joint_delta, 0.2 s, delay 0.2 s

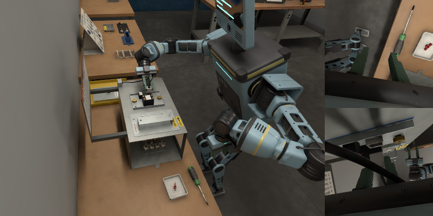R joints 91 46 -62 97 120 -60 128, 529 -102 1020, 1 87 -50, -100 1 1, 23. L joints 120 82 -94 135 -82 95 -34, 313 350 955, -14 0 -99, 99 6 -14, 42. Torso joints 422. Base. Camera 754 823 1715, -24 -71 -66, -96 27 6

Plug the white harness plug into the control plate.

R488500498502496508493477 B500500500
